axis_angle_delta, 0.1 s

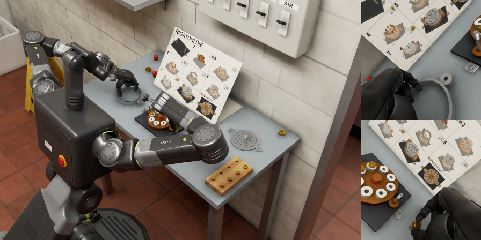R 399 -141 102, -1 -1 -100, 97 25 -1, 4, tips 15 33 124, 16 57 126, 6 46 63, -10 43 56, -22 42 51. L 432 234 47, 3 -1 -100, -97 25 -3, 40, tips 15 -9 125, 16 -84 126, 7 -44 74, -10 -40 66, -21 -39 59. Base. Camera -430 -1054 1245, 51 54 -67, 73 -68 0

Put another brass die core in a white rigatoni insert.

right position: -0.5 4.6 0.0; rotation: 0.35 0.10 0.93 1.0; gripper: 0.0; thumb: 0.2 1.6 -0.6; index: 0.3 -1.7 -0.6; middle: 0.0 -0.1 0.1; ring: 0.0 0.0 0.0; little: 0.1 0.0 0.1
left position: 0.0 0.0 0.0; rotation: -0.94 0.33 -0.09 0.1; gripper: 4.0; thumb: 0.0 0.1 0.0; index: 0.0 0.0 0.0; middle: 0.0 0.0 0.0; ring: 0.0 0.0 0.0; little: 0.0 -0.1 -0.1
base: 0.0 0.0 0.0
